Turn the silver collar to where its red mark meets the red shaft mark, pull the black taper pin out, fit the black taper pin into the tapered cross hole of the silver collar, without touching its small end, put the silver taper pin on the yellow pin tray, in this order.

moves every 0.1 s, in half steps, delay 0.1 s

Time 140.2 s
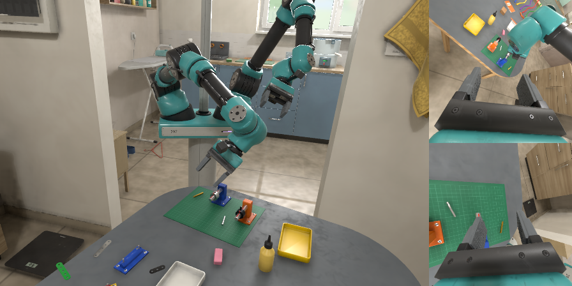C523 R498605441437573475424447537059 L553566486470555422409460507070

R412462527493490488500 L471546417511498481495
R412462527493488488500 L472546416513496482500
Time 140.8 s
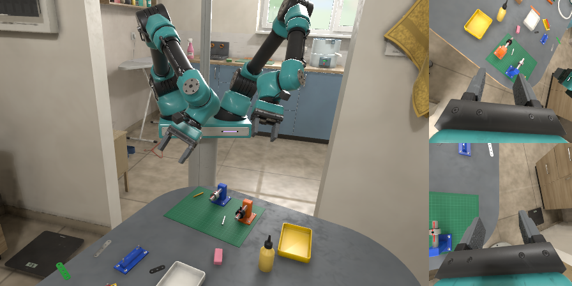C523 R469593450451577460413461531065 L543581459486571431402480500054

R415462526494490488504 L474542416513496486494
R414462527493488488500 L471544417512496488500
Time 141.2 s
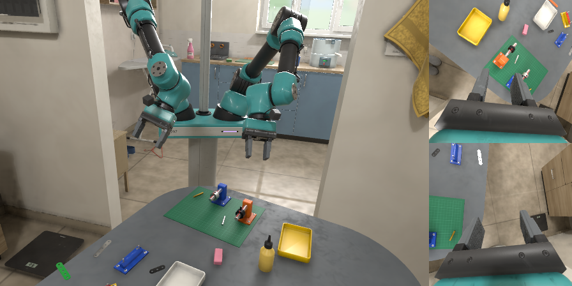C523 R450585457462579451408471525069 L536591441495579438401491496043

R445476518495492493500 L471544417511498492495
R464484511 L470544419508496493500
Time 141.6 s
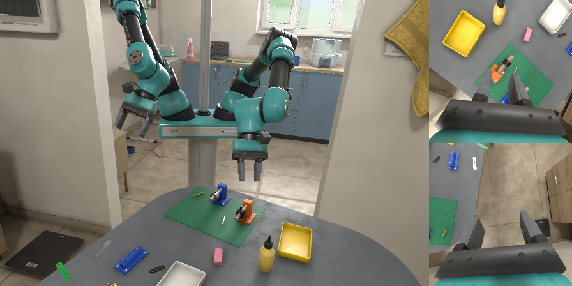C523 R437579461468578446405476521069 L529600424501584445400498494033

L487534458507498499500
L492524474
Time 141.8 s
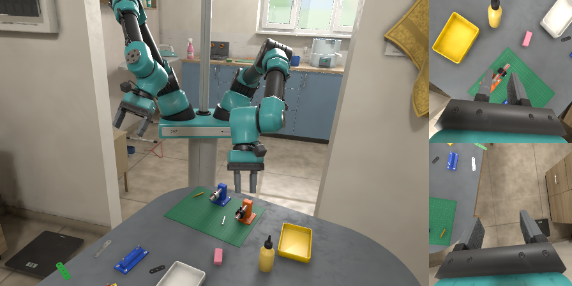C523 R436579461469578446405476521069 L526605417503586449400499493030

L498514490501500498500
hold
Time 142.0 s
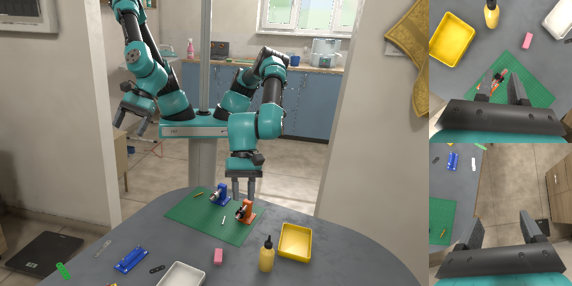C523 R436579461469578446405476521069 L525608414503587450400499493030

L501500498
hold
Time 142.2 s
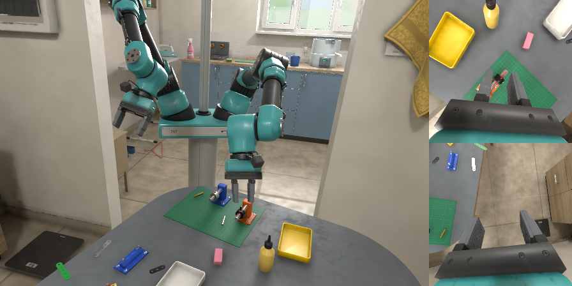C523 R436579461468578446405476521069 L525609414504587450400500493030

hold
L499508497500500500494
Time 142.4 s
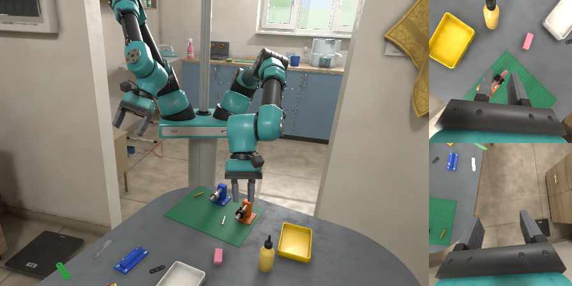C523 R436579461468578446405476521069 L525608414504587450400500493030

L498518495500500500487
L498522495
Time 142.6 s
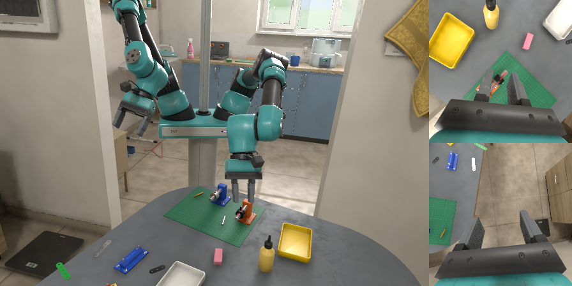C523 R436579461468578446405476521069 L525609413504587450400500493026

L497520496
L498516499
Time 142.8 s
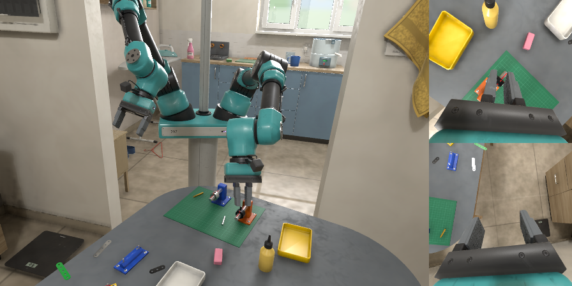C523 R436579461468578446405476521069 L525611413504587450400500493017

hold
hold
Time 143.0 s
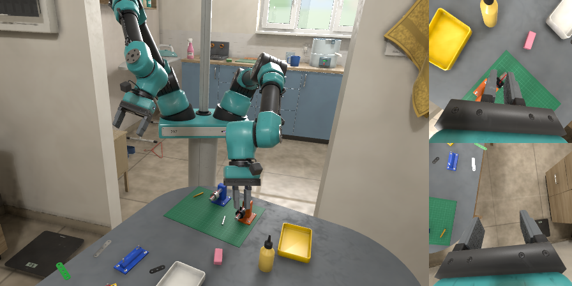C523 R436579461468578446405476521069 L525613413504587450400500493017

L500500500498500499483
hold
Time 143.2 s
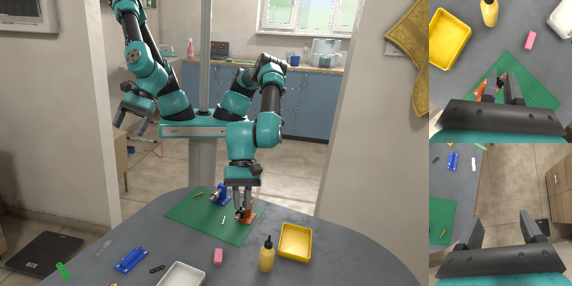C523 R436579461468578446405476521069 L525613413504587450400500493017

hold
hold
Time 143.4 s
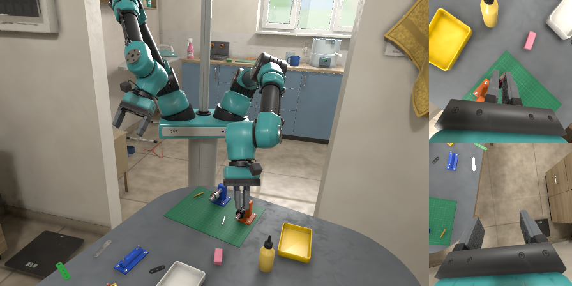C523 R436579461468578446405476521069 L525613413504586449400500493005

hold
L500496500
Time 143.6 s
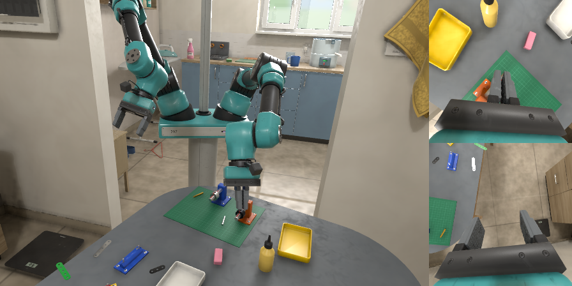C523 R436579461468578446405476521069 L525613413504586449400500493004

L500492500
L500484500
L500472500
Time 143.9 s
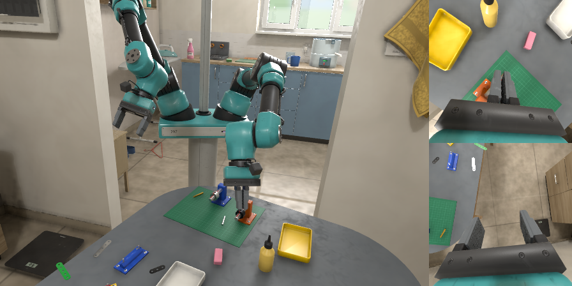C523 R436579461468578446405476521069 L525613413504586450400500493004

L500464500
L500460500
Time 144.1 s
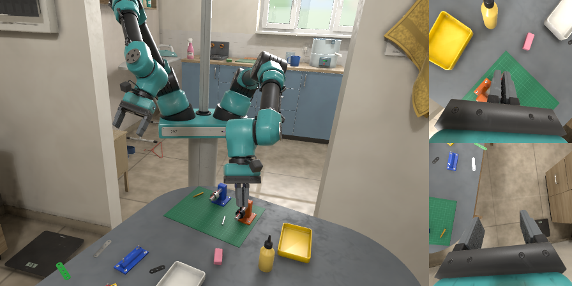C523 R436579461468578446405476521069 L525610413504586450400500493004

L500470500
L500480500
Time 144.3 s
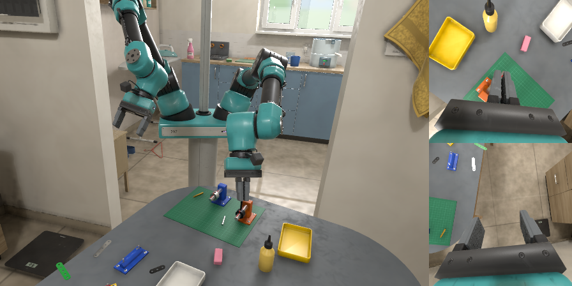C523 R436579461468578446405476521069 L525606413504586449400500493004

L500488500
hold
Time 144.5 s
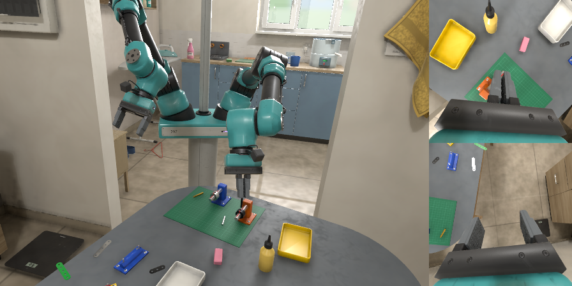C523 R436579461468578446405476521069 L525604413504586449400500493004

hold
hold
hold
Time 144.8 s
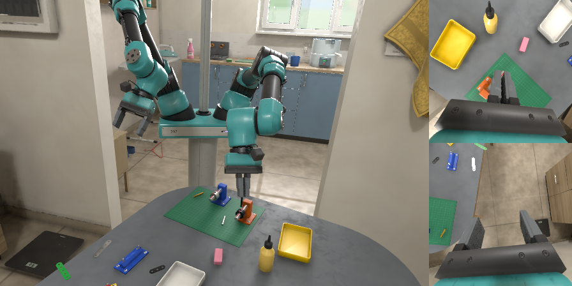C523 R436579461468578446405476521069 L525603413504586450400500493004

L490500511
L480498524
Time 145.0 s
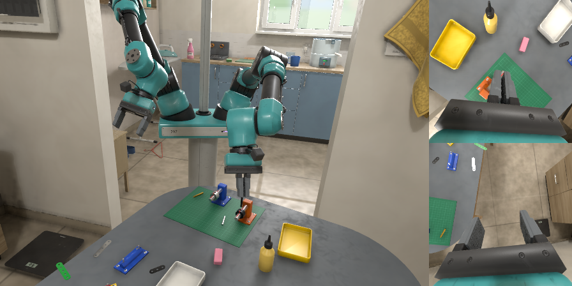C523 R436579461468578446405476521069 L525604413504586450400500493004

L466494539
L458496551
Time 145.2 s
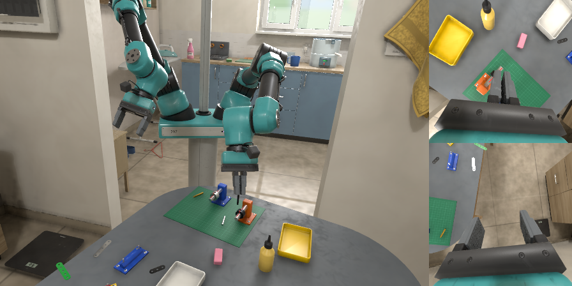C523 R436579461468578446405476521069 L522603416504586449400500493004

L449498560499500502500
L447500564
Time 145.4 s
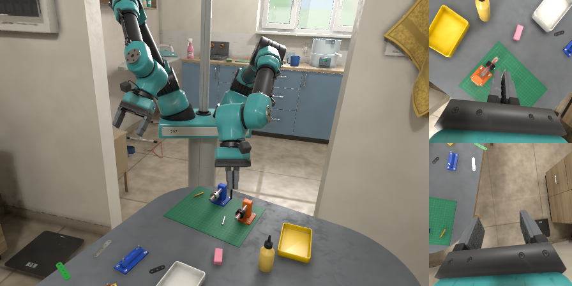C523 R436579461468578446405476521069 L517603422504586449400500493004

L454502555500500500500
L464508543
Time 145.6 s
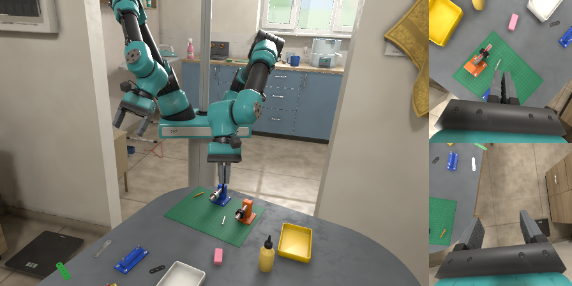C523 R436579461468578446405476521069 L511603429503586448400500493004

L476510526
L488510512
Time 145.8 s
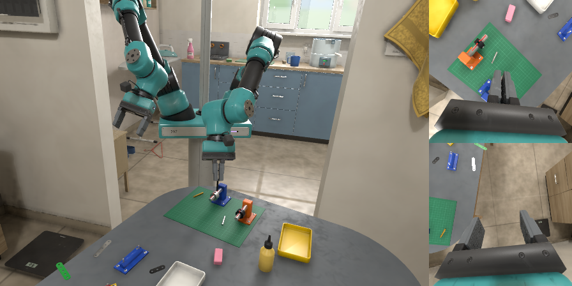C523 R436579461468578446405476521069 L507604433504586448400500493004

L496508505
L499504502
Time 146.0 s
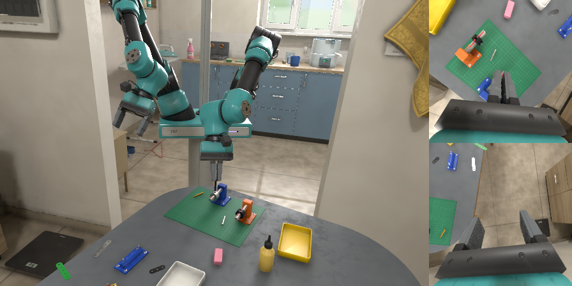C523 R436579461468578446405476521069 L507605434504586449400500493004

hold
hold
hold
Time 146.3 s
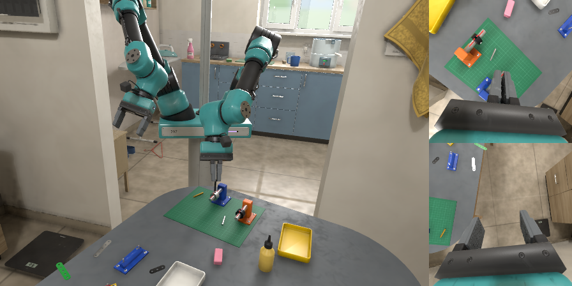C523 R436579461468578446405476521069 L507605434504586449400500493004

L500502500
L500504500
L500506500
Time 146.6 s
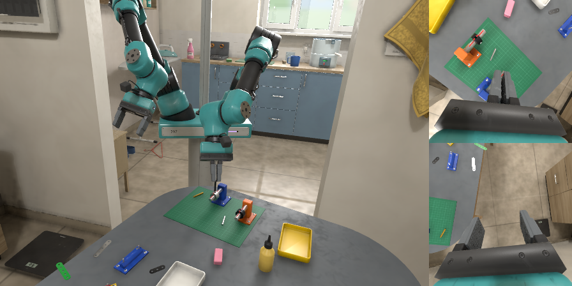C523 R436579461468578446405476521069 L507605434504586449400500493004

L500508500
L500510500
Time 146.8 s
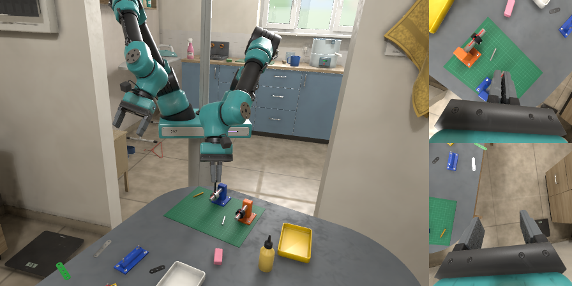C523 R436579461468578446405476521069 L507606434504586449400500493004

L500512500
L500516500
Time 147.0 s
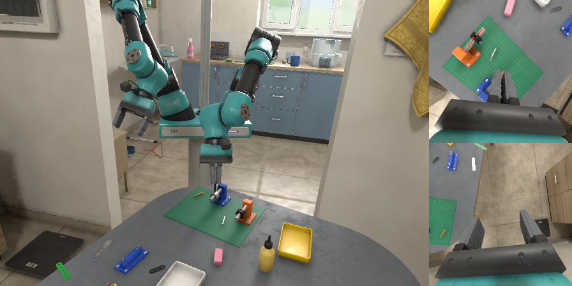C523 R436579461468578446405476521069 L507607434504586449400500493004

L500520500
L500522500
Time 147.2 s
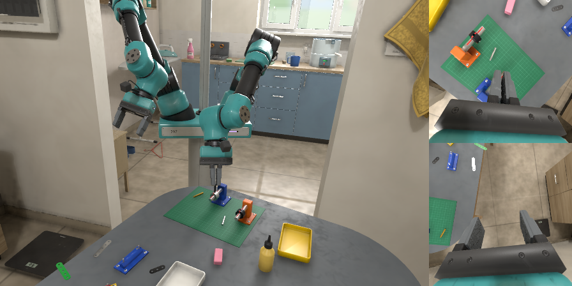C523 R436579461468578446405476521069 L507609434504586449400500493004

L500526500
L500522500
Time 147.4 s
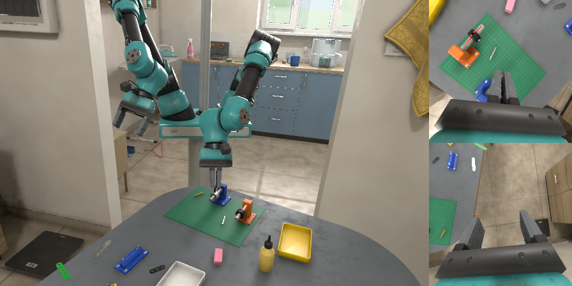C523 R436579461468578446405476521069 L506611434504586449400500493004

L500526500
L500524500
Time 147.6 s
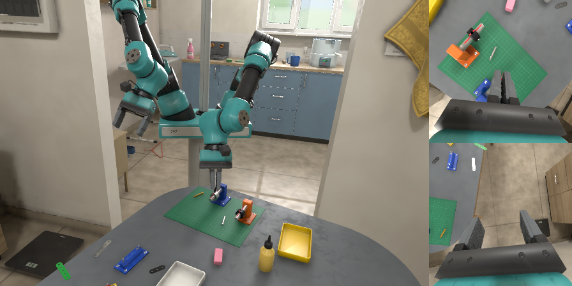C523 R436579461468578446405476521069 L506612434504586449400500493004

L500516500
L500512500
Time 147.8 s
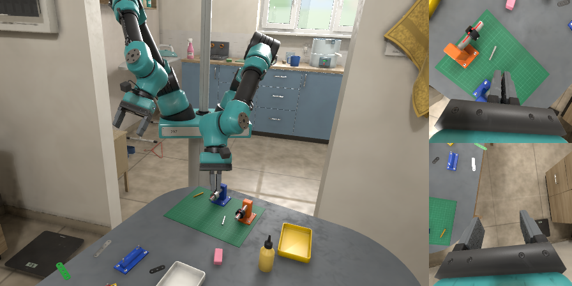C523 R436579461468578446405476521069 L506614434504586448400500493004

L500514500
hold
hold
L500506500
L500498500
L500496500
hold
hold
L500498500
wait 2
L500498500498500499512
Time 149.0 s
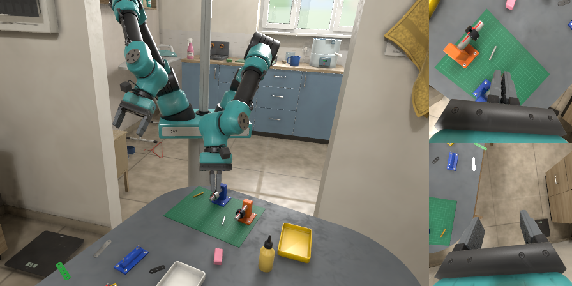C523 R436579461468578446405476521069 L506614434504586449400500493004

hold
L500500500500500500500
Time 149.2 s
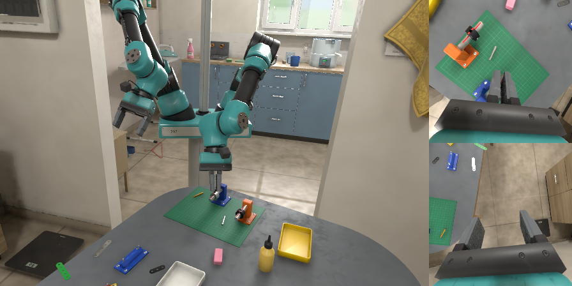C523 R436579461468578446405476521069 L506613434504585448400500493010

hold
L501496498502502501503
